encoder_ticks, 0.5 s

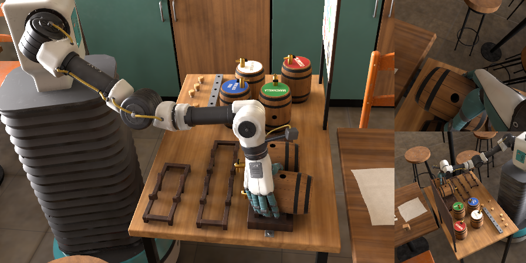R joints 53 25 44 4 -84 102, 607 -520 87, 43 30 -85, -32 -84 -45, 96, tips 16 -21 119, 22 110 122, 4 106 125, -12 106 121, -28 104 102. Torso joints 318. Base. Camera 403 -1309 918, 1 80 -60, 99 -9 -10
2656,2333,2553,2090,1095,3208,96,16,-21,119,22,110,122,4,106,125,-12,106,121,-28,104,102,318,0,0,2048

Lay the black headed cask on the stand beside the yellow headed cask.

2655,2332,2553,2091,1096,3210,91,17,42,120,21,73,129,4,84,126,-12,93,123,-28,101,104,318,0,0,2048
